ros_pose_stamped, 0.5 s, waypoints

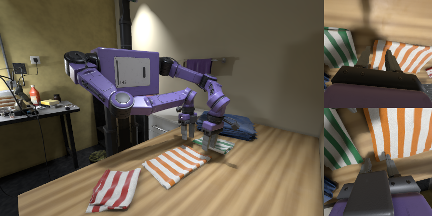R 371 187 888, 13 -6 -99, 3 -100 7, 44. L 500 191 887, -7 -7 -100, 4 -100 7, 44. Base. Camera 865 -340 1230, -78 57 -26, 58 81 1
right_pose: {position: {x: 0.3714, y: 0.1867, z: 0.8875}, orientation: {x: 0.997, y: 0.020, z: 0.063, w: 0.033}}
right_gripper: {position: 0.0441}
left_pose: {position: {x: 0.5000, y: 0.1905, z: 0.8870}, orientation: {x: 0.999, y: 0.017, z: -0.036, w: 0.034}}
left_gripper: {position: 0.0438}
base: {forward: 0.0000, left: 0.0000, turn_left: 0.000}

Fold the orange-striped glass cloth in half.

right_pose: {position: {x: 0.3705, y: 0.1849, z: 0.8341}, orientation: {x: 0.998, y: 0.015, z: 0.063, w: 0.026}}
left_pose: {position: {x: 0.4951, y: 0.1880, z: 0.8330}, orientation: {x: 0.999, y: 0.013, z: -0.034, w: 0.026}}
